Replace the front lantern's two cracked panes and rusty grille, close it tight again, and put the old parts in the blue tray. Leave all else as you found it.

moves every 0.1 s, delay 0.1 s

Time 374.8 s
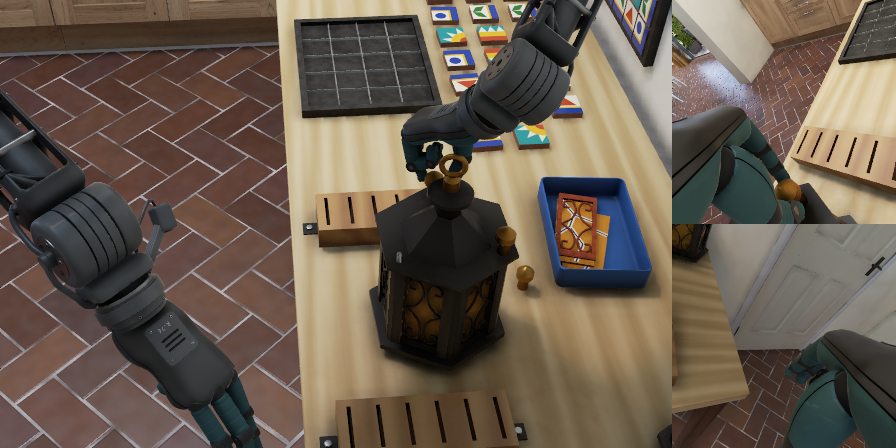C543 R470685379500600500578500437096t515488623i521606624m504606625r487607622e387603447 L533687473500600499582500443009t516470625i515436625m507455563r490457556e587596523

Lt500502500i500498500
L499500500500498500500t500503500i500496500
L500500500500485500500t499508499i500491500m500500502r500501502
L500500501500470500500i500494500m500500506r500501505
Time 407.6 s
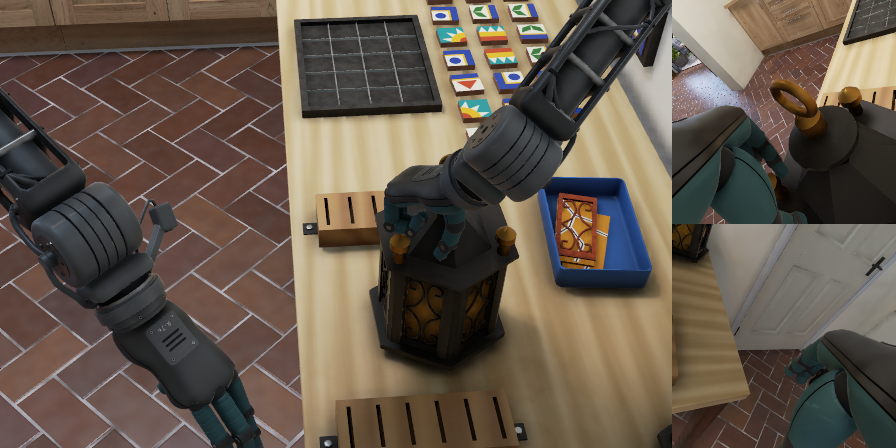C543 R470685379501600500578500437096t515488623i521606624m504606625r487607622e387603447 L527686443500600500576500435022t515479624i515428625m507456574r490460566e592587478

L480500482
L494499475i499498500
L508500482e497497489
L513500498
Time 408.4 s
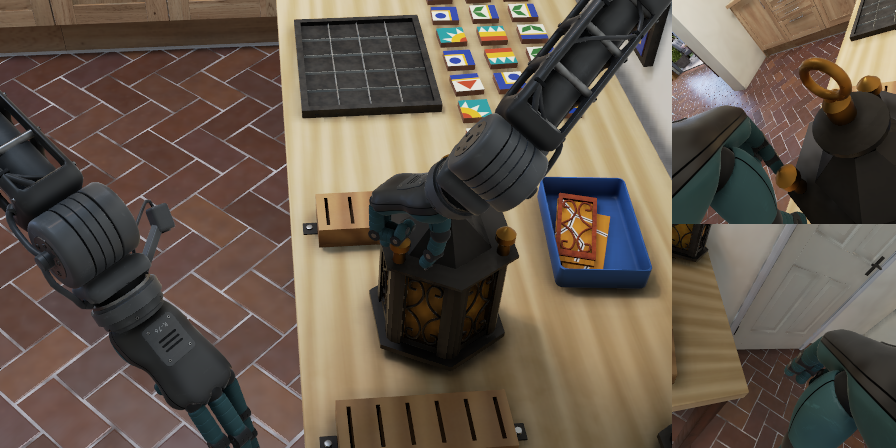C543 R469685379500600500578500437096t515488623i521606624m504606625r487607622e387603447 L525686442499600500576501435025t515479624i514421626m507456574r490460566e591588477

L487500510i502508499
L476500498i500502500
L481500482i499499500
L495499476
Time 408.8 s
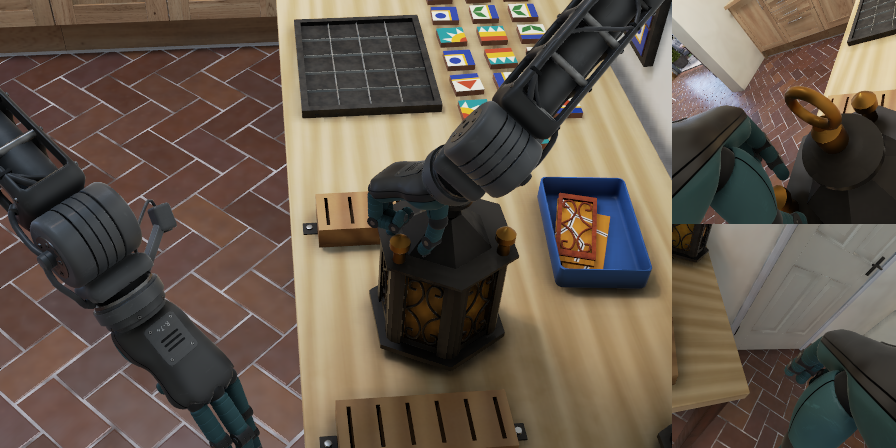C543 R470685379500600500578500437096t515488623i521606624m504606625r487607622e387603447 L522687444500600500576500434021t515479624i516430625m507456574r490460566e590589477

L508500482e497497490
L513500498
L511500511
L515500518i501502500
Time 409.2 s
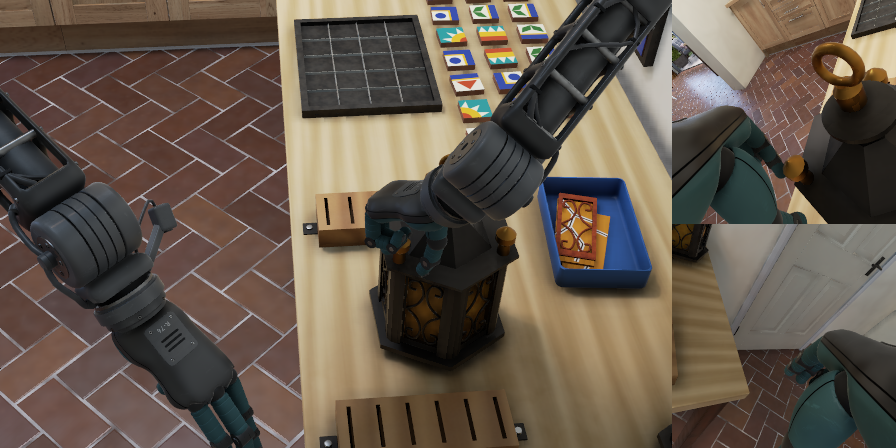C543 R470685379500600500578500437096t515488623i521606624m504606625r487607622e387603447 L522686437500600500576500434023t515479624i514426625m507456574r490460566e588589473

L520501517i502505500
L507500514i502509500
L488500512i501508500
L481501505i500502500
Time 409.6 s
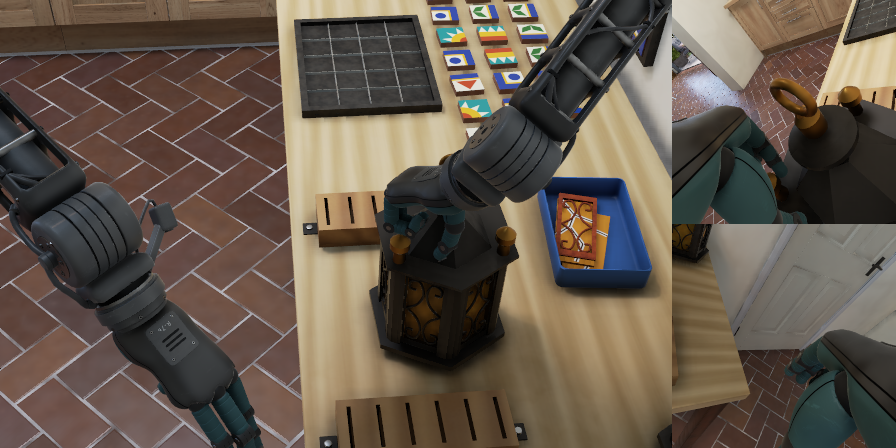C543 R470685379500600500578500437096t515488623i521606624m504606625r487607622e387603447 L526686444500600500576500435022t515479624i515428626m507456574r490460566e591588478

L486501494i500499500
L492500492
hold
hold
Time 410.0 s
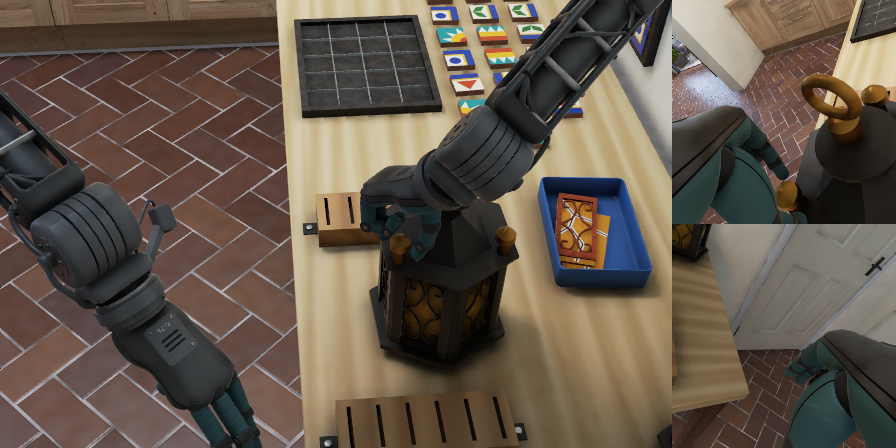C543 R470685379500600500578500437096t515488623i521606624m504606625r487607622e387603447 L520687443500600500575500434021t515479624i515429626m507456574r490460566e589590476

hold
hold
hold
L497500493
L495500486e493500487
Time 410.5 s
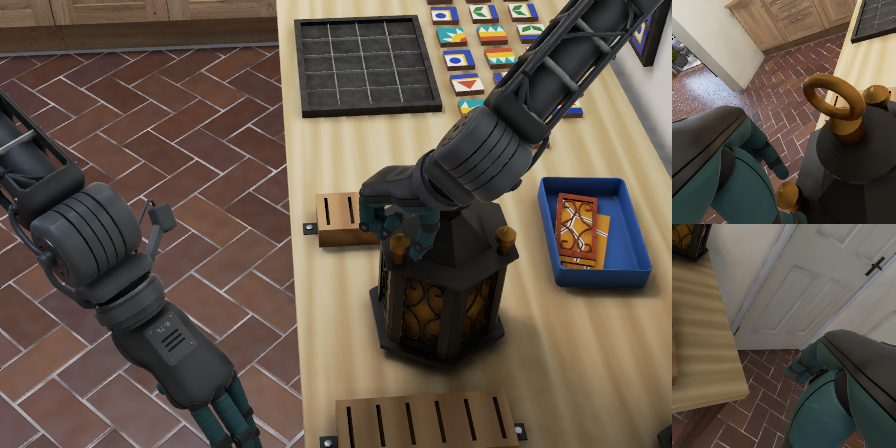C543 R470685379500600500578500437096t515488623i521606624m504606625r487607622e387603447 L520687443500600500576500434022t515479624i515428626m507456574r490460566e589590476

L502499482
L512499485
L513500498
L511500511i500501500
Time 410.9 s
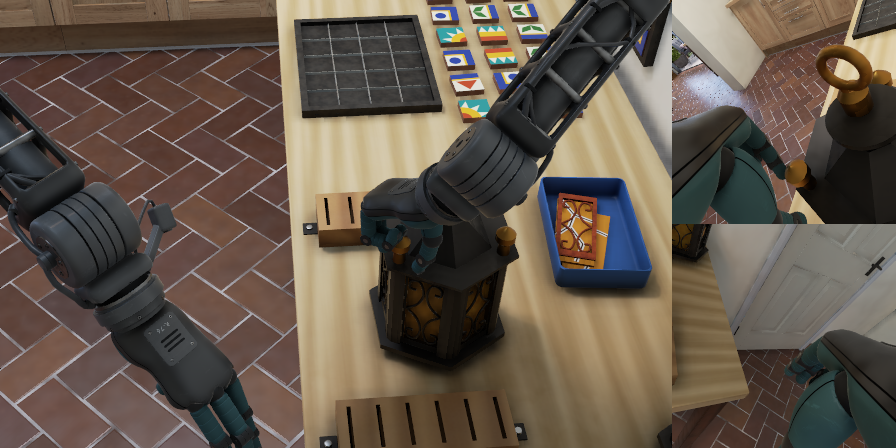C543 R470685379500600500578500437096t515488623i521606624m504606625r487607622e387603447 L522687437500600500575500434022t515479624i515427626m507456574r490460566e587589472

L516501517
L520501517i502506499
L507500514i502510499
L487500510i501508499
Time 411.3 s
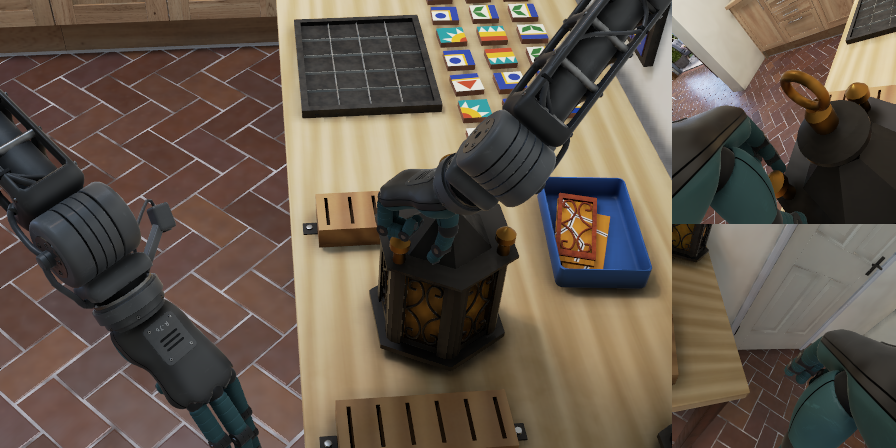C543 R470685379500600500578500437096t515488623i521606624m504606625r487607622e387603447 L528687443500600500576500435023t515479624i515426625m507456574r490460566e591588478

L476500498i500501500e491504488
L480500482i500499500e487504479
L495500475i500498500
L508500482
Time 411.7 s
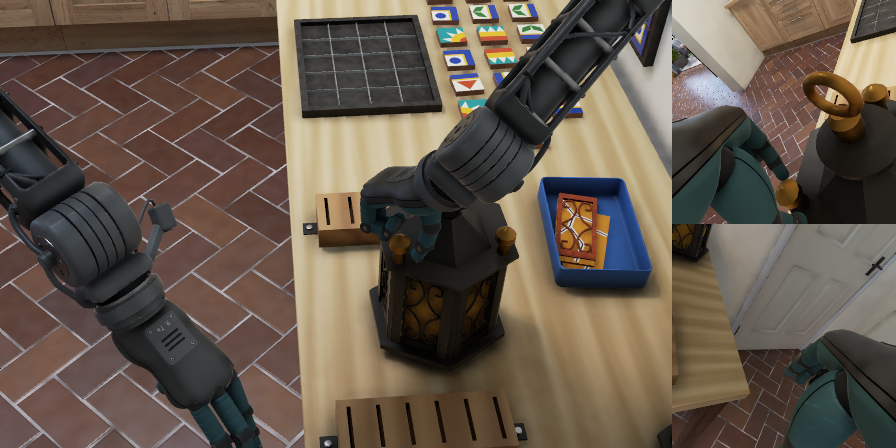C543 R470685379500600500578500437096t515488623i521606624m504606625r487607622e387603447 L520687441500600500575500434021t515479624i515429625m507456574r490460566e588589474

L513499498
L512500511
L516501517
L520501518i502506500
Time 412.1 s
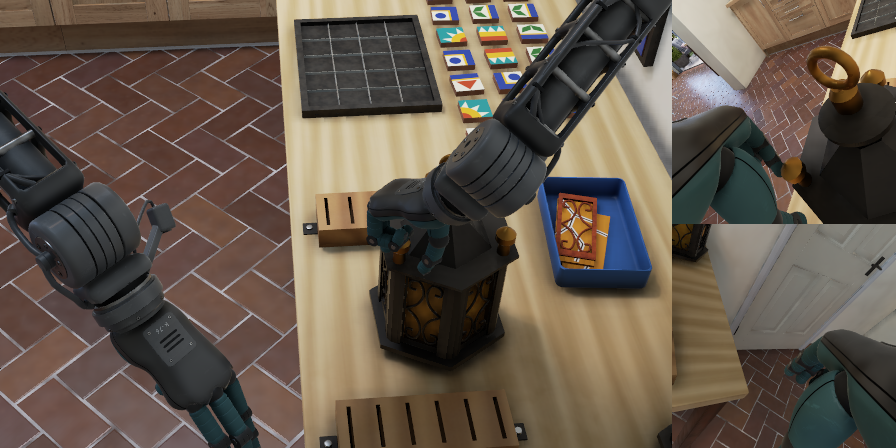C543 R469685379500600500578500437096t515488623i521606624m504606625r487607622e387603447 L523687438499600499576500435024t515479624i513423625m507456574r490460566e589589474

L507500514i502510500
L487499510i501509500
L476500498i500501500e491504488
L480500482
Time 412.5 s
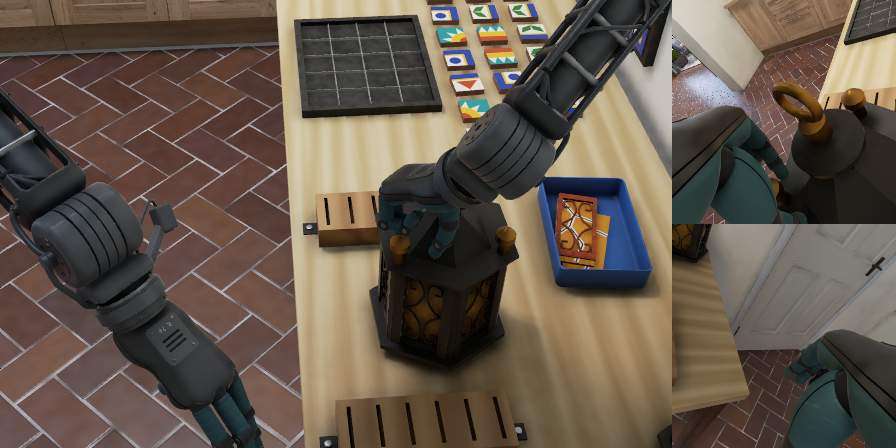C543 R470685379500600500578500437096t515488623i521606624m504606625r487607622e387603447 L523687445500600500576500435021t515479624i516430626m507456574r490460566e590589476

L495500475
L508500483i500498500
L513500498
L512500511
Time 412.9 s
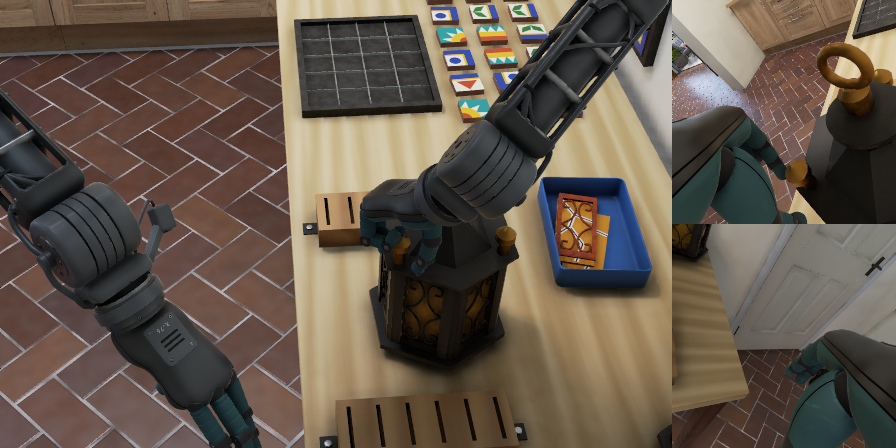C543 R470685379500600500578500437096t515488623i521606624m504606625r487607622e387603447 L521687437500600500575500434022t515479624i515428626m507456574r490460566e587590472

L516501517
L520501518i502506499
L507500515i502511499
L487499511i501509499e500500500
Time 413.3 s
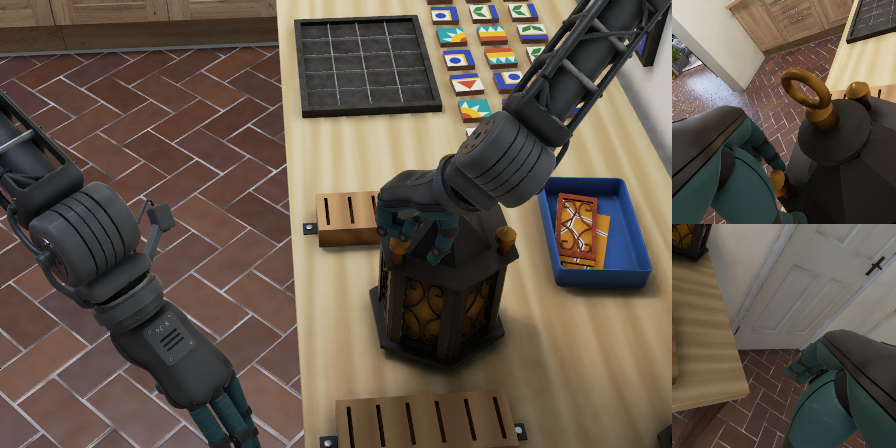C543 R470685379500600500578500437096t515488623i521606624m504606625r487607622e387603447 L528687443500600500576500435023t515479624i515426625m507456574r490460566e591588479

L476500498i500502500e492504487
L480500481i500498500
L495500475
L509500482
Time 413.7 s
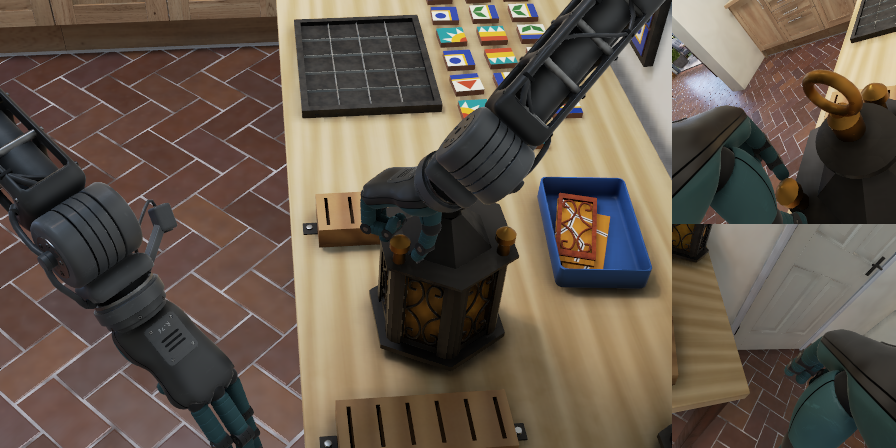C543 R470685379500600500578500437096t515488623i521606624m504606625r487607622e387603447 L520687441500600500576500434021t515479624i516429625m507456574r490460566e588589474

L513500498
L511500512
L515501518
L520501518i502506500
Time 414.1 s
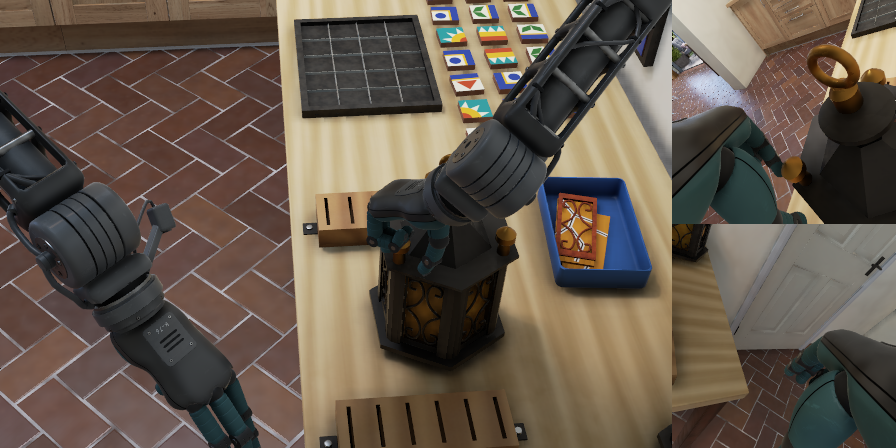C543 R469685379500600500578500437096t515488623i521606624m504606625r487607622e387603447 L523687438499600499576500435024t515479624i514423625m507456574r490460566e589589474

L507500514i502510500
L488500510i501509500e500500500
L476500498i500502500
L480500482i500499500
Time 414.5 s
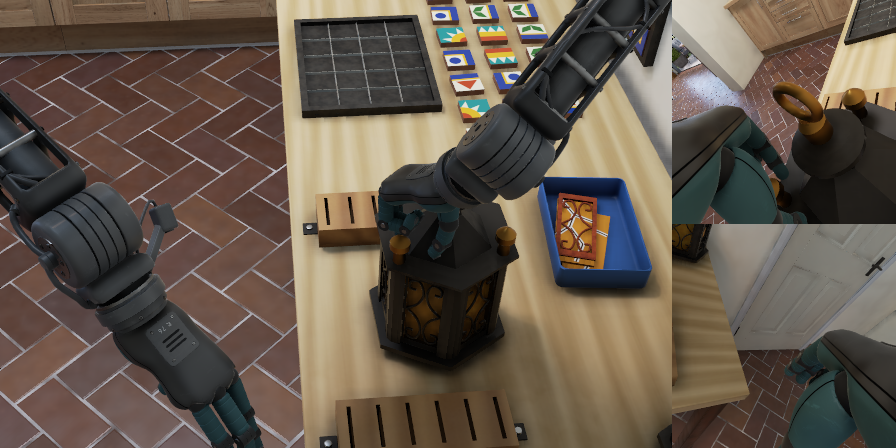C543 R470685379500600500578500437096t515488623i521606624m504606625r487607622e387603447 L524687445500600500576500435021t515479624i516430625m507456574r490460566e591588478

L494500476i499497500
L509500483
L513499498
L511500511
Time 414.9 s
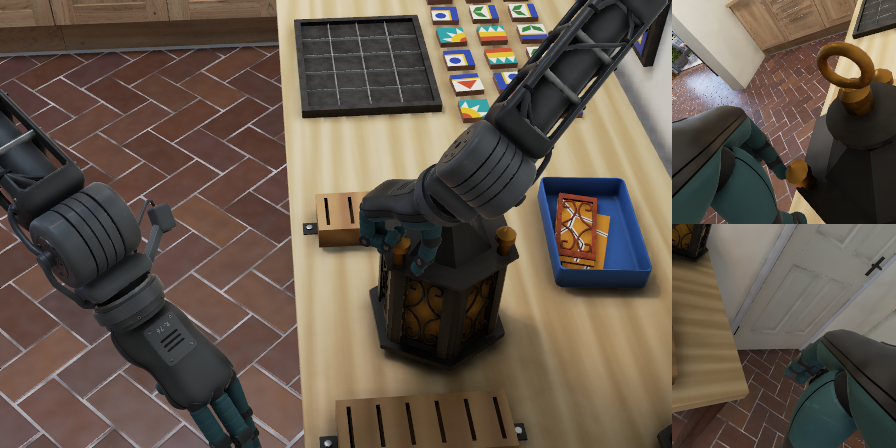C543 R470685379500600500578500437096t515488623i521606624m504606625r487607622e387603447 L521687437500600500576500434022t515479624i515428625m507456574r490460566e587590472

L515501517i501503500
L520501518
L508500515i503510499e507495508
L488500511i502510499e500499499
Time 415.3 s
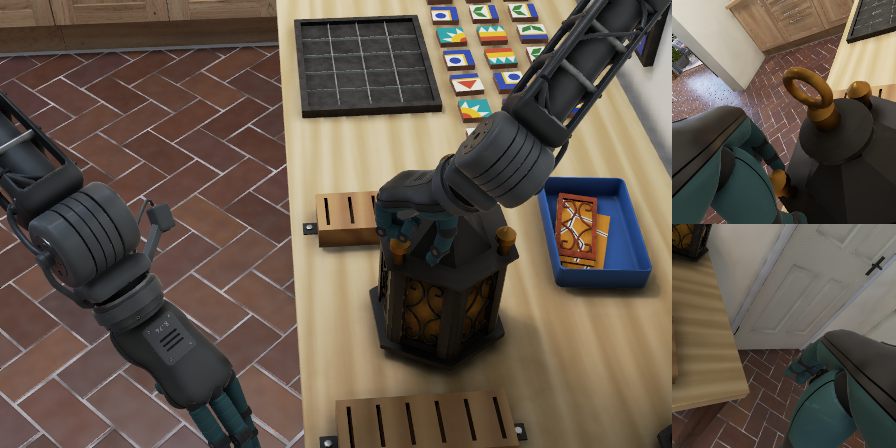C543 R469685379500600500578500437096t515488623i521606624m504606625r487607622e387603447 L527687442500600500576500435025t515479624i514422626m507456574r490460566e591588478

L476500498i501502500
L480500482i500499500
L495500475i499498500
L508500482
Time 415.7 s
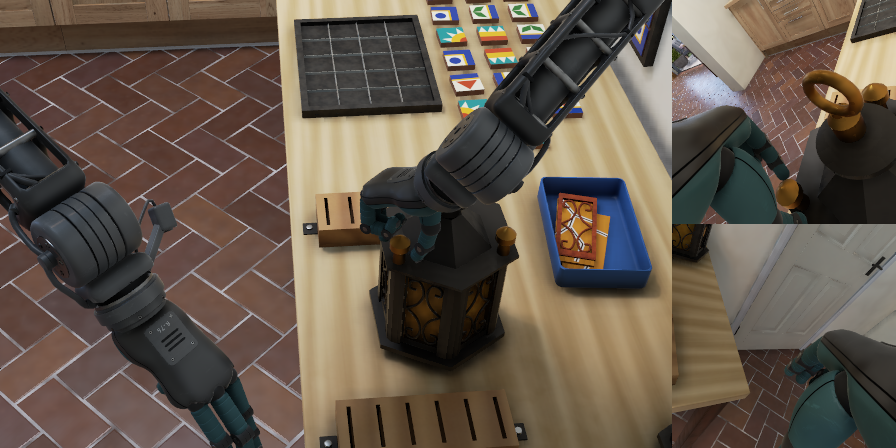C543 R470685379500600500578500437096t515488623i521606624m504606625r487607622e387603447 L520687441500600500576500434021t515479624i516429625m507456574r490460566e588590474

L513500498
L511500511
L515501518
L519501519
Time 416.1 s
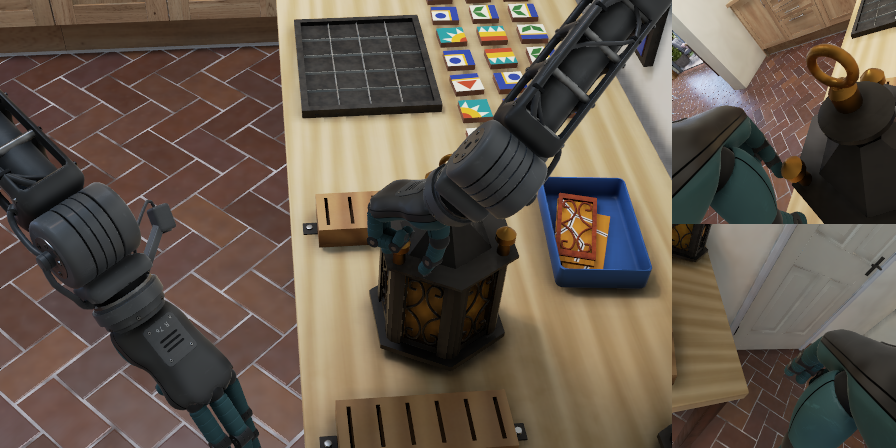C543 R469685379500600500578500437096t515488623i521606624m504606625r487607622e387603447 L523687439499600499576500435025t515479624i513422626m507456574r490460566e589589476

L508500515i503509500
L488500510i502509499e500500500
L477500498i500502500
L480500482i499499500
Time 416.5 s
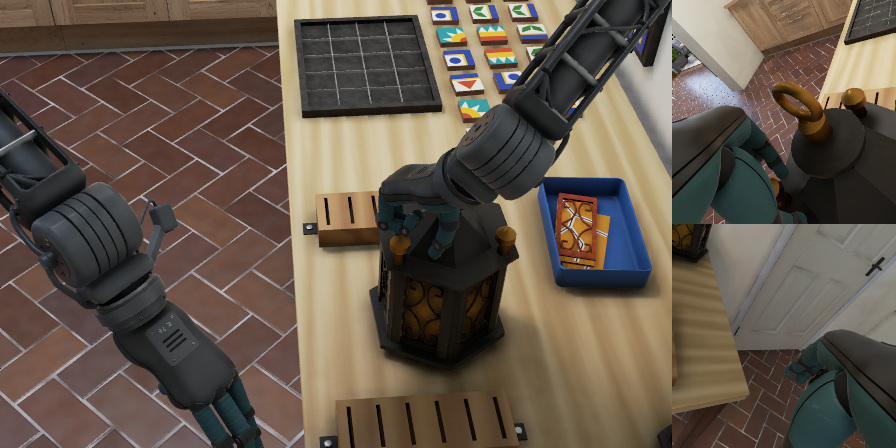C543 R470685379500600500578500437096t515488623i521606624m504606625r487607622e387603447 L524687445500600500576500435021t515479624i516429625m507456574r490460566e591588478

L494500475
L508500482
L513500498
L511500512
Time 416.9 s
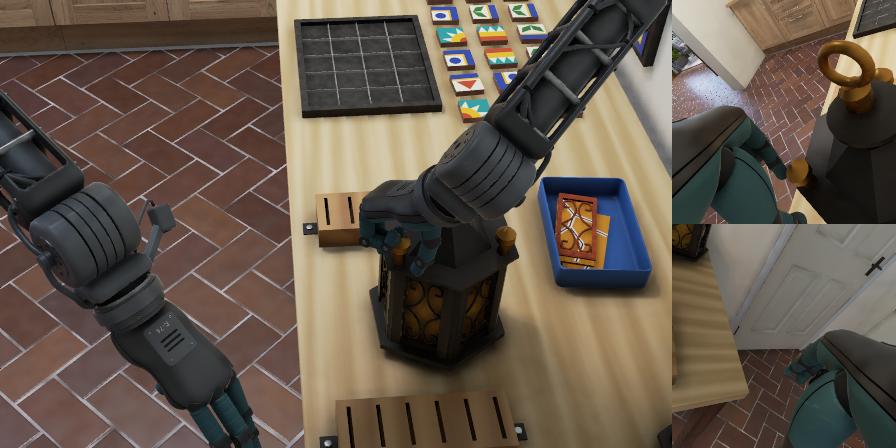C543 R470685379500600500578500437096t515488623i521606624m504606625r487607622e387603447 L521687437500600500576500434022t515479624i515428625m507456574r490460566e587590472

L515501518
L520501519
L508500515i503509499e507495507
L489500511i502509499
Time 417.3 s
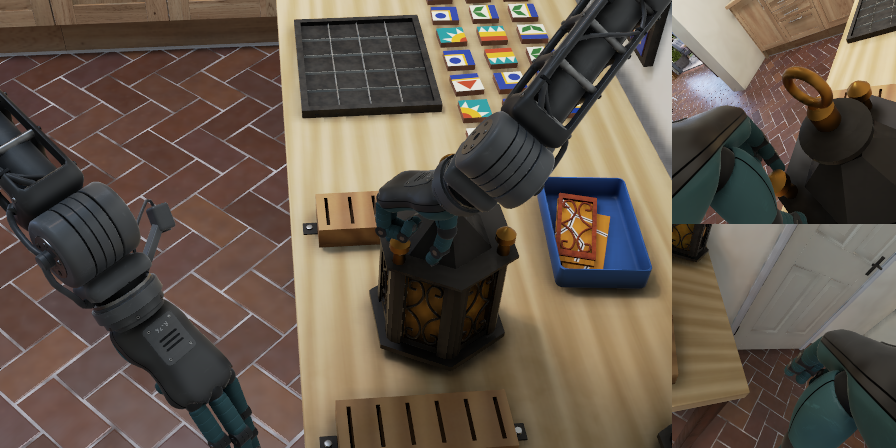C543 R469685379500600500578500437096t515488623i521606624m504606625r487607622e387603447 L527687442500600500576500435025t515479624i514422626m507456574r490460566e591589478

L480501504i501502500
L485501495i500499500
L493500492i499498500
L498500497i499499500
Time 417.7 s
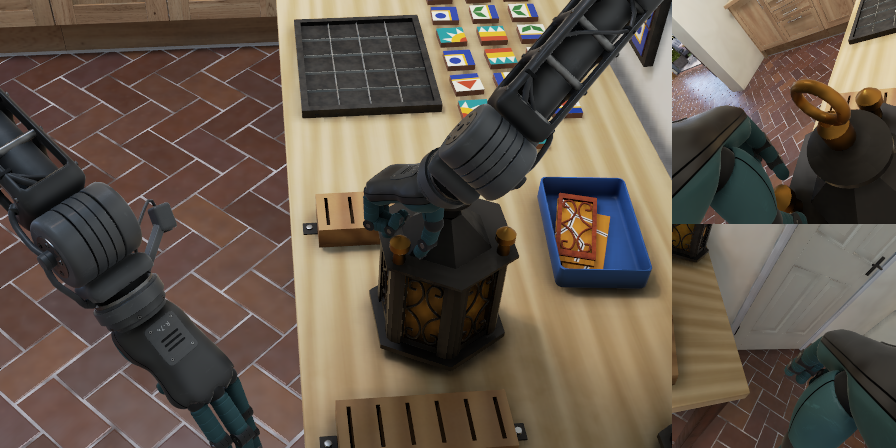C543 R470685379500600500578500437096t515488623i521606624m504606625r487607622e387603447 L521687444500600500575500434021t515479624i516429625m507456574r490460566e589589476

hold
hold
L496499494
L494499488
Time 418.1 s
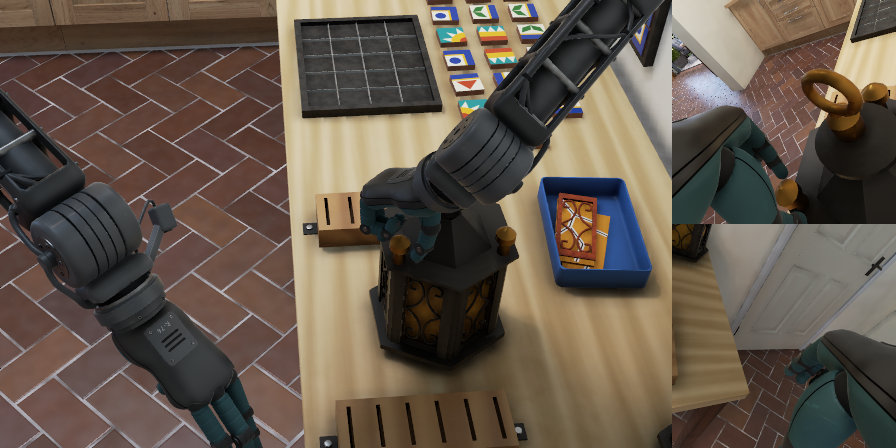C543 R470685379500600500578500437096t515488623i521606624m504606625r487607622e387603447 L521687443500600500576500434022t515479624i515428625m507456574r490460566e589590476

L501499483
L512500484
L514500497
L511500512
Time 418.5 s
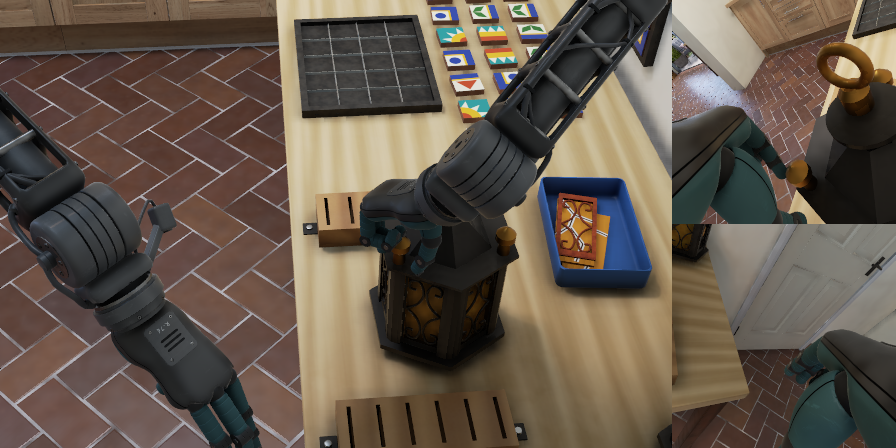C543 R470685379500600500578500437096t515488623i521606624m504606625r487607622e387603447 L522687437500600500576500434022t515479624i515428625m507456574r490460566e587590473

L515501518
L519501518i502505500e511493512
L507500515i503510500e507495507
L488500510i502509499
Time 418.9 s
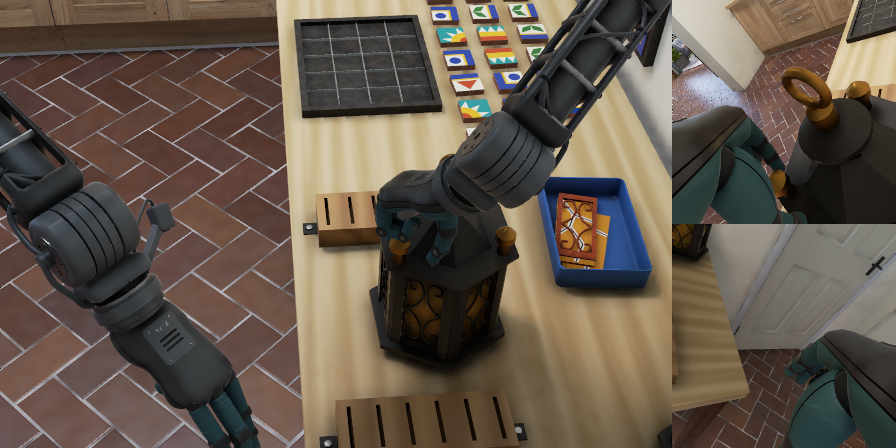C543 R470685379500600500578500437096t515488623i521606624m504606625r487607622e387603447 L527687442500600500576500435025t515479624i514422626m507456574r490460566e591588478

L477501498i500502500
L480500482i499499500
L495499475i499498500
L509500482
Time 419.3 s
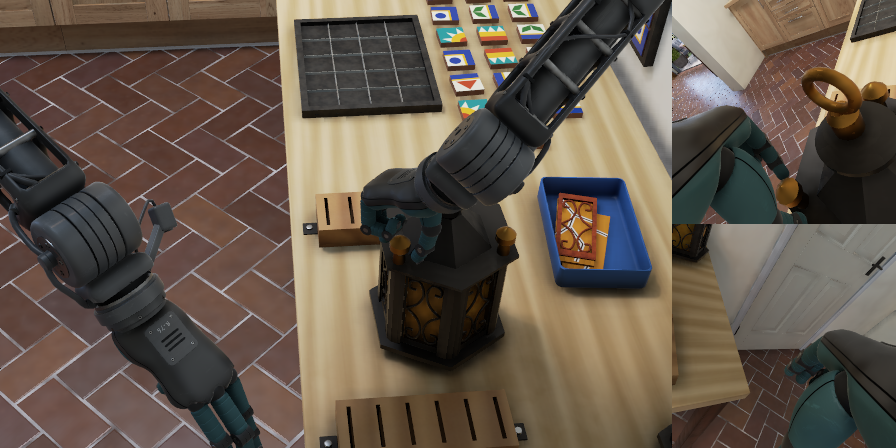C543 R470685379500600500578500437096t515488623i521606624m504606625r487607622e387603447 L520687441500600500576500434021t515479624i516429625m507456574r490460566e588590474

L513500498
L511500512
L515501518e511493512
L519501518i502505500
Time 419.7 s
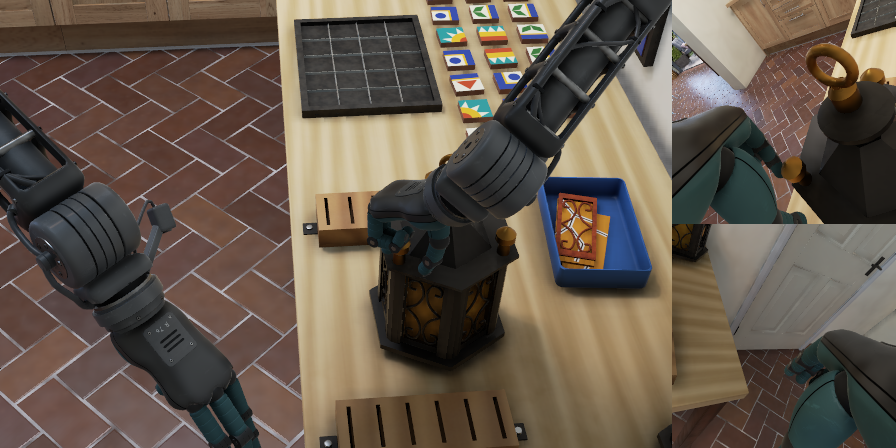C543 R469685379500600500578500437096t515488623i521606624m504606625r487607622e387603447 L523687438499600499576500435024t515479624i513424626m507456574r490460566e588590475

L508500514i503510500
L488500510i502509499
L477500498i500502500
L480500482i499499500
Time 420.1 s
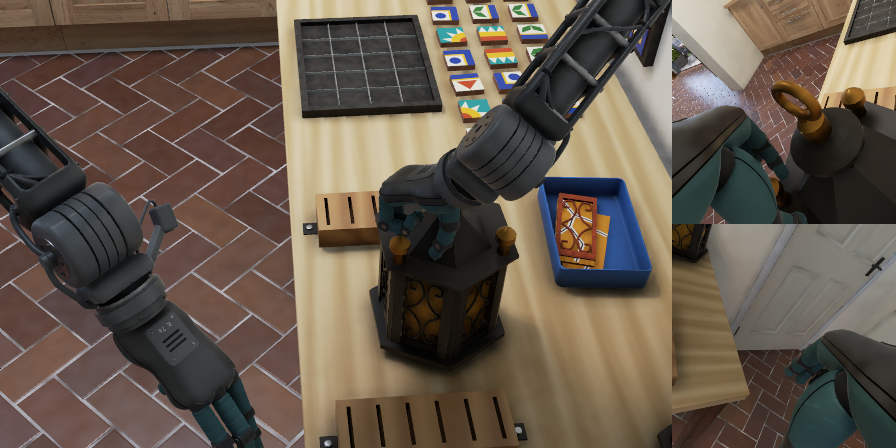C543 R470685379500600500578500437096t515488623i521606624m504606625r487607622e387603447 L523687445500600500576500435021t515479624i516430625m507456574r490460566e590589477

L494500476i499498500
L507500483
L512500498
L511500512
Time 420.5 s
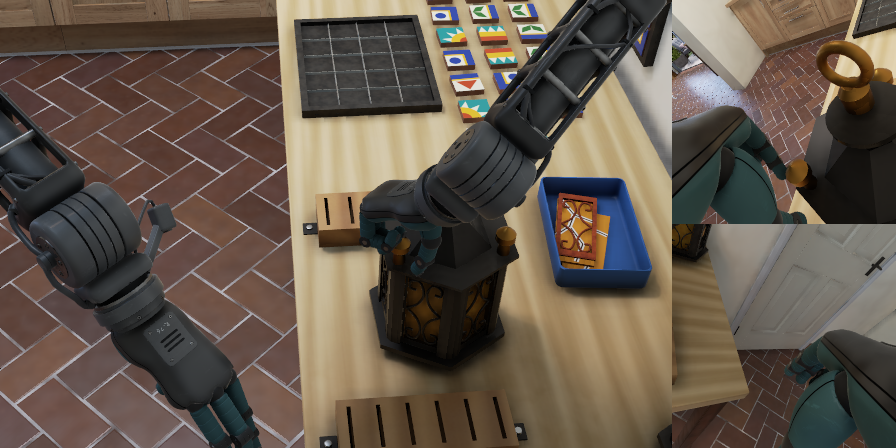C543 R470685379500600500578500437096t515488623i521606624m504606625r487607622e387603447 L521687437500600500576500434022t515479624i515428625m507456574r490460566e587590473

L515500518e512493512
L519501518
L508500513i502508500
L489500510i501508500
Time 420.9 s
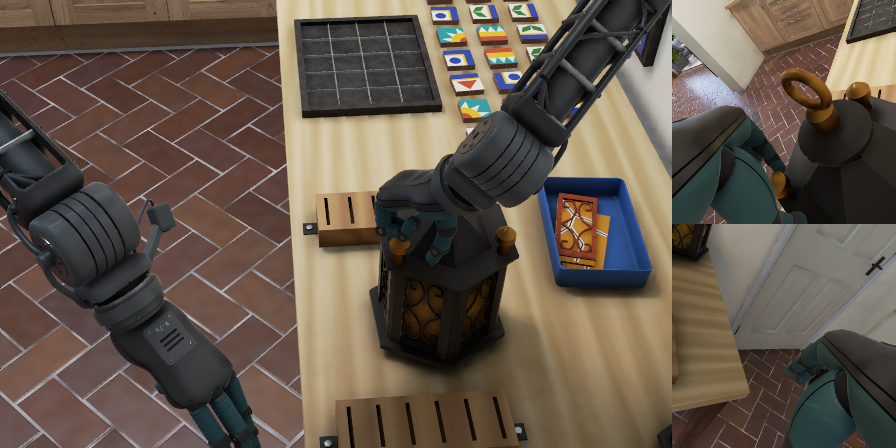C543 R470685379500600500578500437096t515488623i521606624m504606625r487607622e387603447 L526687443500600500576500435024t515479624i515423626m507456574r490460566e591588477

L477500498i500502500
L480500482i500499500
L494500476
L508500482
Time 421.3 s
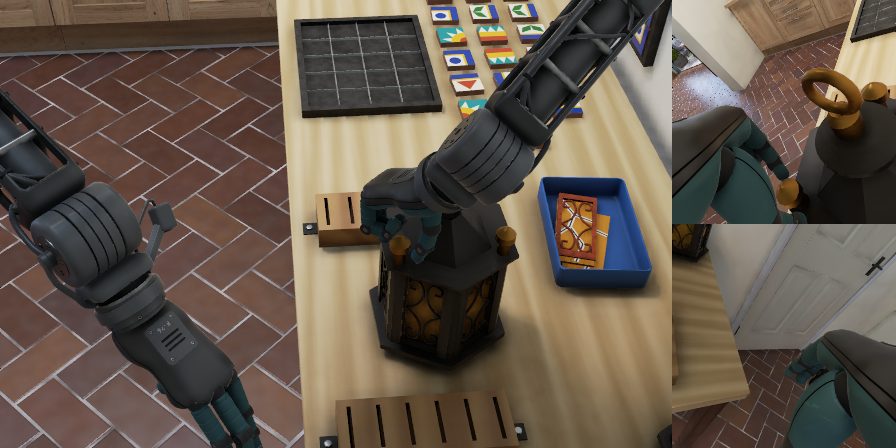C543 R470685379500600500578500437096t515488623i521606624m504606625r487607622e387603447 L520687441500600500575500434021t515479624i515429626m507456574r490460566e588590475

L512500498
L510500512
L515501518e512493512
L520501518i502505499
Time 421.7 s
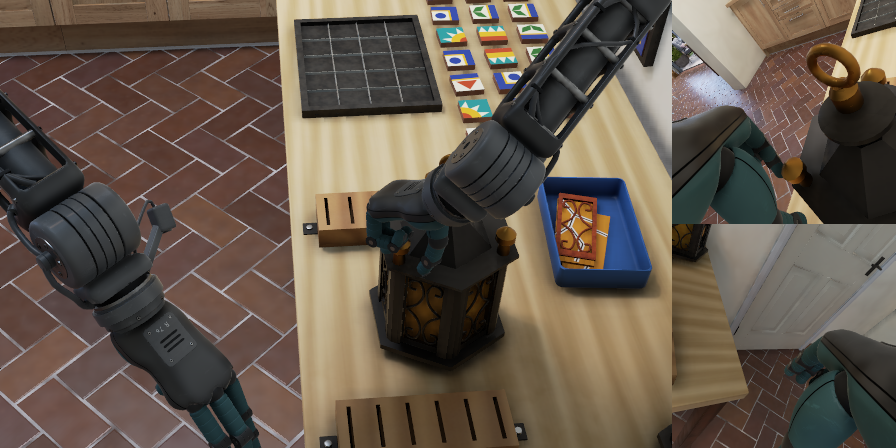C543 R469685379500600500578500437096t515488623i521606624m504606625r487607622e387603447 L522687438499600499576500435024t515479624i514424626m507456574r490460566e588590475

L508500514i502509499
L488500510i501508499
L477500497i500501500
L480500481i500499500
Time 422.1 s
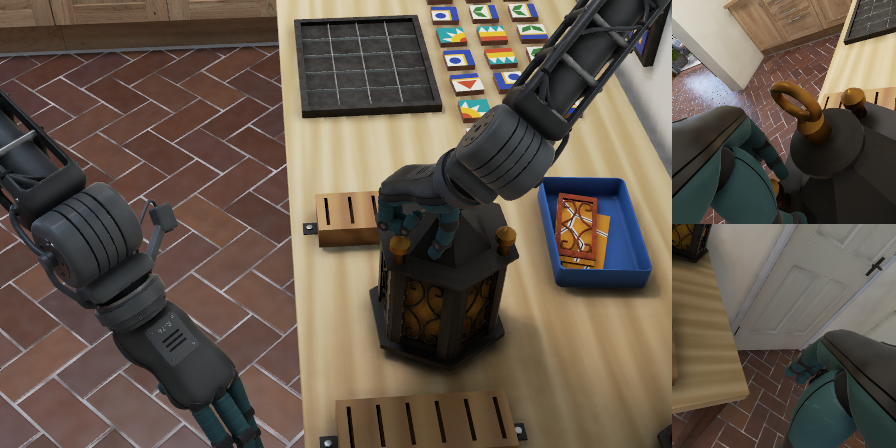C543 R470685379500600500578500437096t515488623i521606624m504606625r487607622e387603447 L523687445500600500576500434021t515479624i516430625m507456574r490460566e590589477

L494499476
L507500483
L513500498
L511500512i500499500
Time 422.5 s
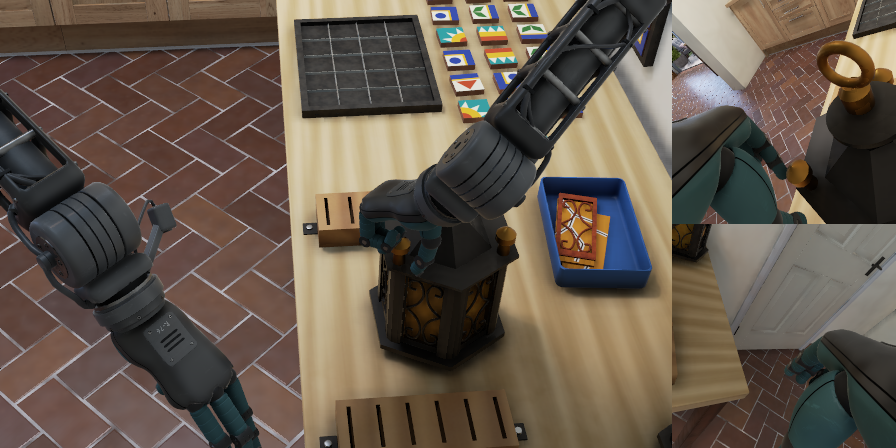C543 R470685379500600500578500437096t515488623i521606624m504606625r487607622e387603447 L521687437500600500576500434022t515479624i516428625m507456574r490460566e587590473

L515501518e511493512
L519501518i502505500
L507500514i502509500
L488500510i501508500
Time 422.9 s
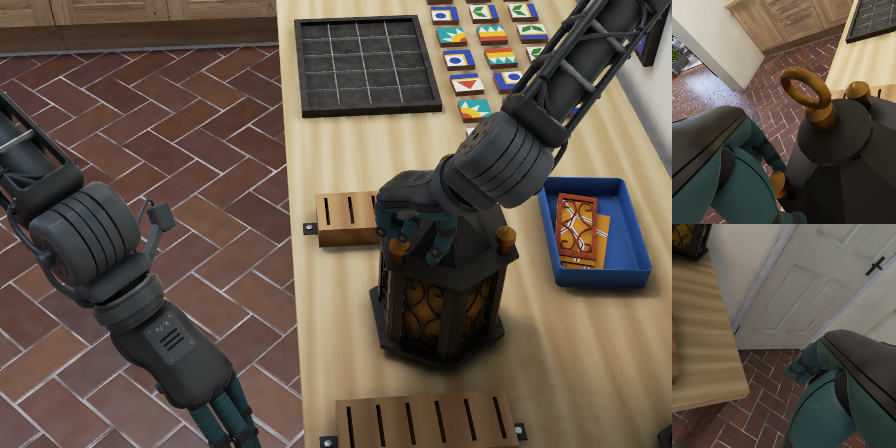C543 R470685379500600500578500437096t515488623i521606624m504606625r487607622e387603447 L526687442500600500576500435024t515479624i515423625m507456574r490460566e591588477

L478500497i500502500
L481500481i499499500
L494500476i499498500
L507500483
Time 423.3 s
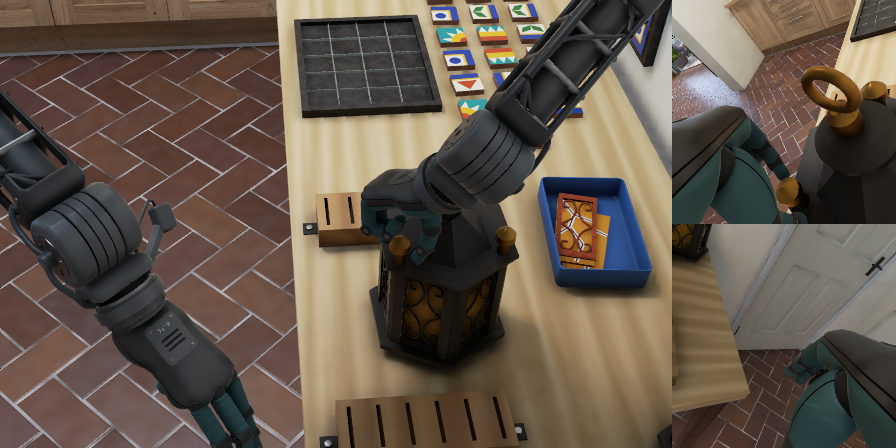C543 R470685379500600500578500437096t515488623i521606624m504606625r487607622e387603447 L520687441500600500575500434021t515479624i516429625m507456574r490460566e588590475

L513500499i500499500
L511500512
L515500517e511494512
L519501517e512492511
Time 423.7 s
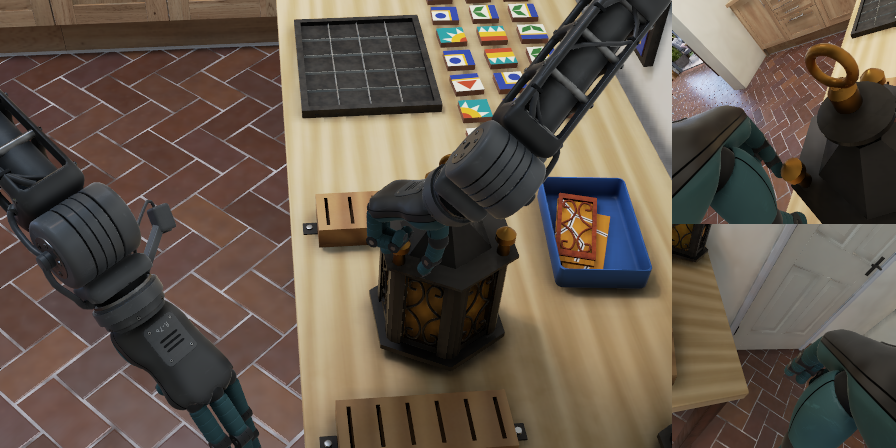C543 R469685379500600500578500437096t515488623i521606624m504606625r487607622e387603447 L523687438499600499576500435024t515479624i513424626m507456574r490460566e588590475

L507500514i502509499
L489500511i501508499
L482500504i500502500
L486500494i500499500
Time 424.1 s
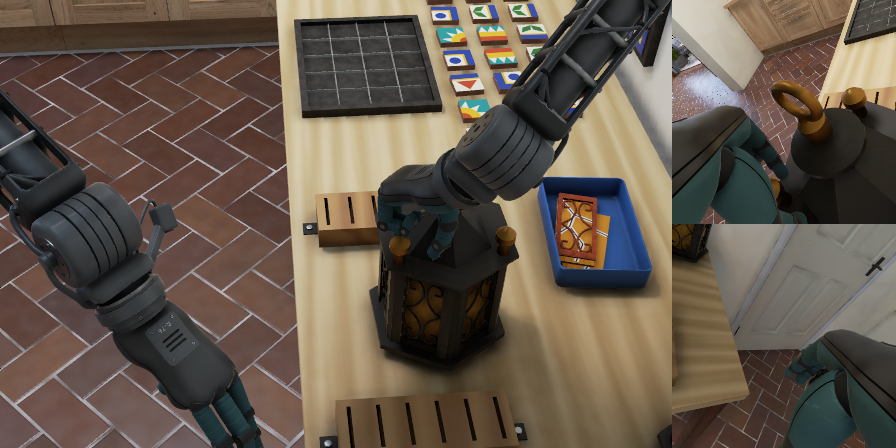C543 R470685379500600500578500437096t515488623i521606624m504606625r487607622e387603447 L524687445500600500576500435021t515479624i515429625m507456574r490460566e591589478

L492500492
hold
hold
hold
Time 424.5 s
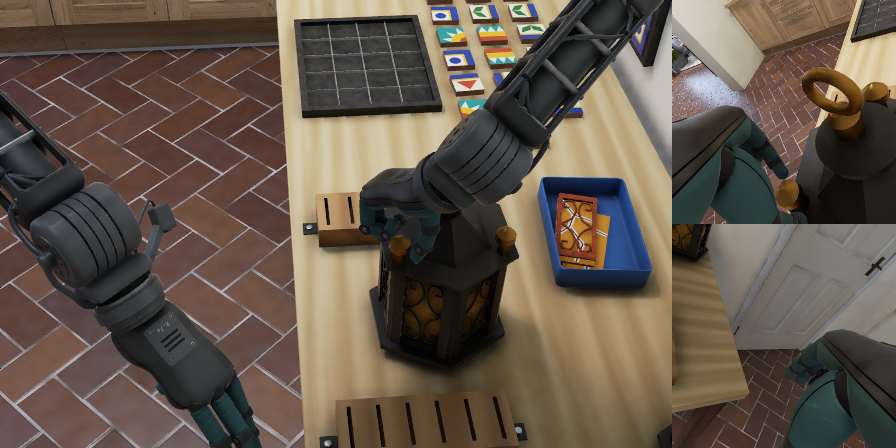C543 R470685379500600500578500437096t515488623i521606624m504606625r487607622e387603447 L521687443500600500576500434022t515479624i515428625m507456574r490460566e589590476

hold
L500501500t500496500i500504500
L500501500500498500500
L500501500500486500500
L501501500500473500500t500497500i500504500
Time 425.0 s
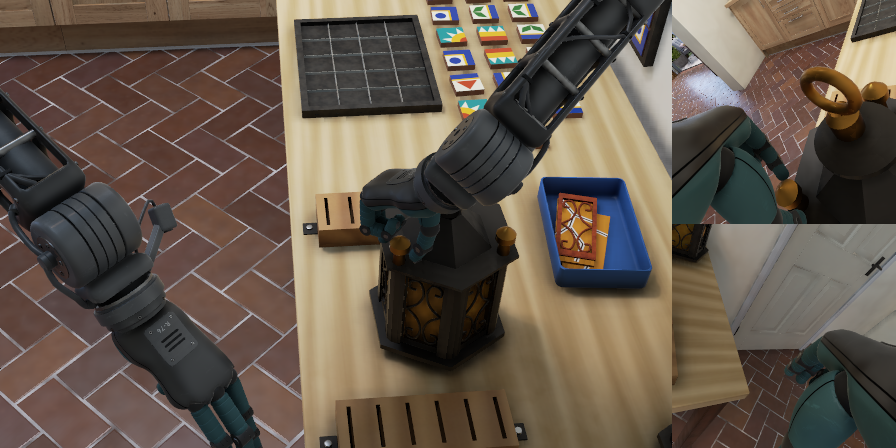C543 R470685379500600500578500437096t515488623i521606624m504606625r487607622e387603447 L521688443500600500576500435018t515476624i515431625m507456574r490460566e589590476

L501500501500467500500e512499530
L500500501500468501500t500497500i500504500
L500499500500480501500i500504500
L500499500500493500500t500497500i500504500
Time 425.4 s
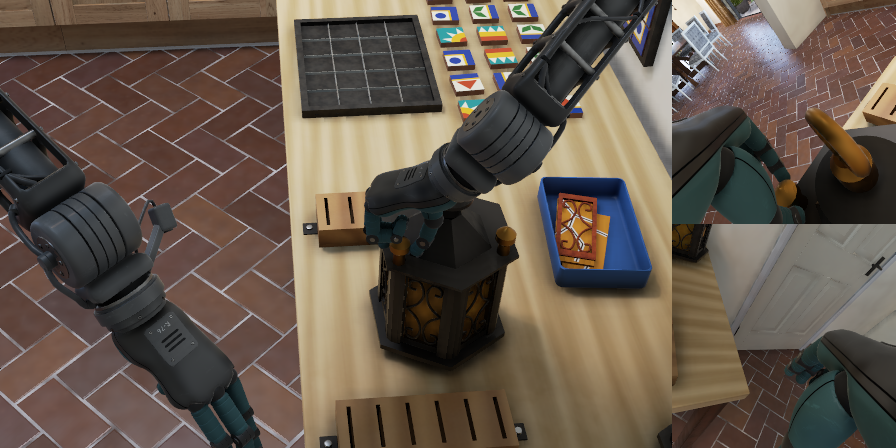C543 R470685379500600500578500437096t515488623i521606624m504606625r487607622e387603447 L521688443500600500596500474013t515474624i516435625m507456574r490460566e593590488

Lt500501500i499500500
Lt500492498i501508497m500500499r500500499
Lt501482495i503517494m500500497r500500497
L501500499500503500500t502476492i504523491
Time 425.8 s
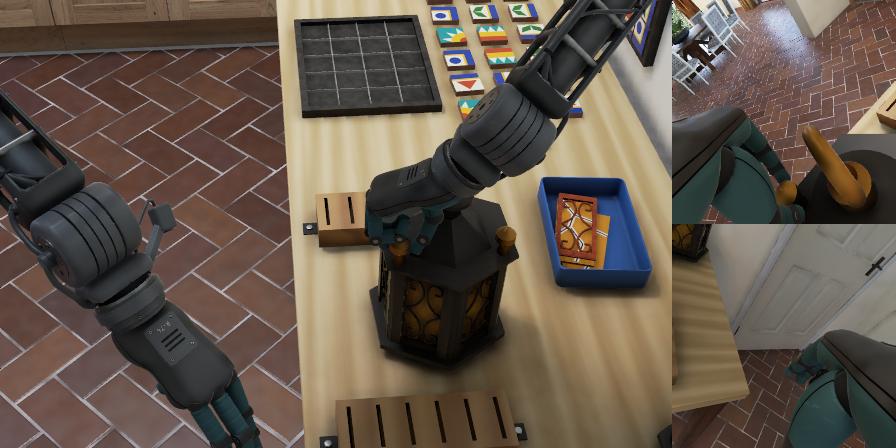C543 R470685379500600500578500437096t515488623i521606624m504606625r487607622e387603447 L521688443500600500598500480011t516472624i515437625m507456574r490460565e593590489

L500499500500517500500m500500497r500500497
L500499500500532500500i503523491m500500497r500500497
L500499499500539500500t501478492m500500497e487498462
L500499500500538500500m500500497r500500497
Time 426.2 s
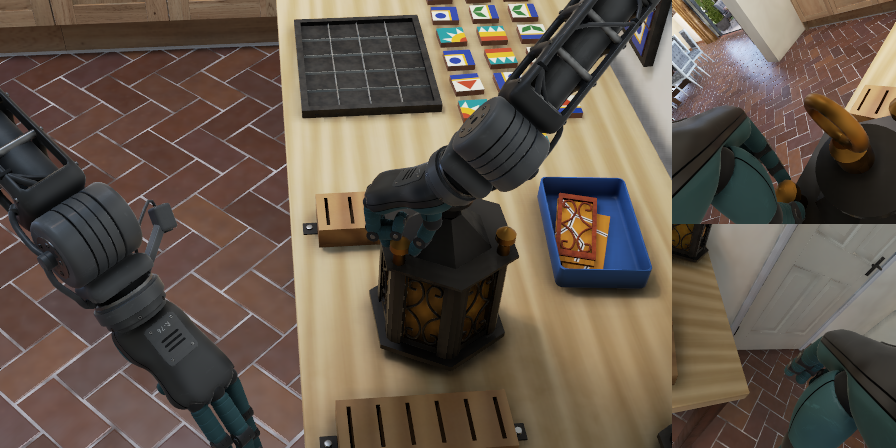C543 R470685379500600500578500437096t515488623i521606624m504606625r487607622e387603447 L521688443500600500583500444009t517471624i515437625m507456569r490460561e590590479

L499499500500524499500
L499499500500509499500t499478492i504523491m500500497r500499497
hold
Lm500500497r500499498
